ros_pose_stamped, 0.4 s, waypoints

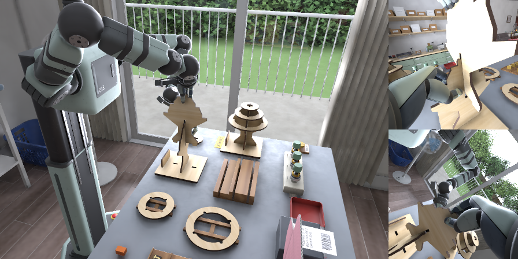R 413 15 300, -5 17 -98, -30 94 17, 0, tips 14 34 103, 17 49 106, 4 45 105, -11 41 102. L 418 37 142, 10 -71 -69, -97 8 -22, 0, tips 14 -32 103, 19 -46 107, 4 -44 104, -10 -41 102. Base. Camera 683 -836 710, -22 83 -51, 96 27 1
right_pose: {position: {x: 0.4133, y: 0.0153, z: 0.2996}, orientation: {x: 0.151, y: -0.985, z: -0.087, w: 0.010}}
right_gripper: {position: 0.0000}
right_thumb: {thumb_x: 0.0143, thumb_y: 0.0343, thumb_z: 0.1032}
right_index: {index_x: 0.0169, index_y: 0.0487, index_z: 0.1062}
right_middle: {middle_x: 0.0038, middle_y: 0.0448, middle_z: 0.1053}
right_ring: {ring_x: -0.0110, ring_y: 0.0409, ring_z: 0.1018}
left_pose: {position: {x: 0.4185, y: 0.0373, z: 0.1420}, orientation: {x: 0.592, y: -0.705, z: 0.332, w: 0.206}}
left_gripper: {position: 0.0004}
left_thumb: {thumb_x: 0.0145, thumb_y: -0.0323, thumb_z: 0.1034}
left_index: {index_x: 0.0190, index_y: -0.0465, index_z: 0.1067}
left_middle: {middle_x: 0.0036, middle_y: -0.0441, middle_z: 0.1045}
left_ring: {ring_x: -0.0099, ring_y: -0.0414, ring_z: 0.1017}
base: {forward: 0.0000, left: 0.0000, turn_left: 0.000}

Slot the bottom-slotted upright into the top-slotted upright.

right_pose: {position: {x: 0.4136, y: 0.0141, z: 0.2937}, orientation: {x: 0.155, y: -0.984, z: -0.091, w: 0.015}}
right_thumb: {thumb_x: 0.0123, thumb_y: 0.0529, thumb_z: 0.0945}
right_index: {index_x: 0.0167, index_y: 0.0382, index_z: 0.1026}
right_middle: {middle_x: 0.0040, middle_y: 0.0388, middle_z: 0.1023}
right_ring: {ring_x: -0.0100, ring_y: 0.0381, ring_z: 0.1003}
left_pose: {position: {x: 0.4180, y: 0.0374, z: 0.1371}, orientation: {x: 0.594, y: -0.705, z: 0.329, w: 0.205}}
left_gripper: {position: 0.0001}
left_thumb: {thumb_x: 0.0115, thumb_y: -0.0483, thumb_z: 0.0967}
left_index: {index_x: 0.0175, index_y: -0.0364, index_z: 0.1032}
left_middle: {middle_x: 0.0041, middle_y: -0.0411, middle_z: 0.1027}
left_ring: {ring_x: -0.0095, ring_y: -0.0384, ring_z: 0.1004}
